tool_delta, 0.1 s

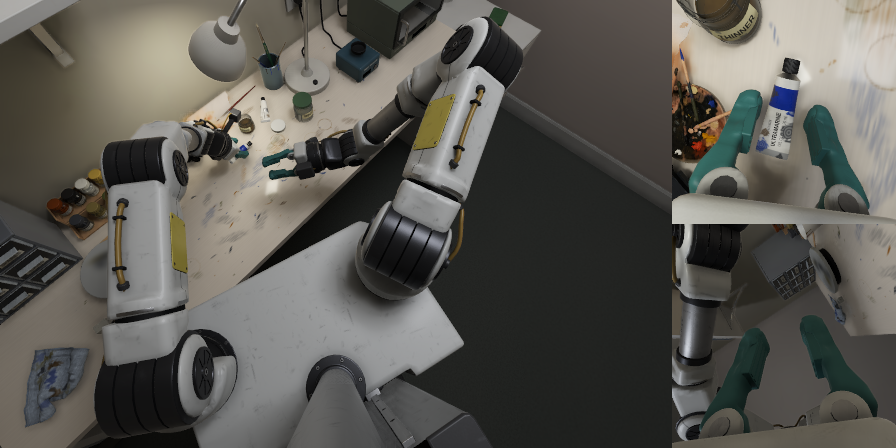R -148 635 384, -97 18 -15, 21 95 -25, 25. L -282 772 533, 19 87 46, 65 24 -72, 33. Camera 806, 0 93 36, 100 0 0

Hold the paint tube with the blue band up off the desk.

R500500500500500557500 L496504508500500499500
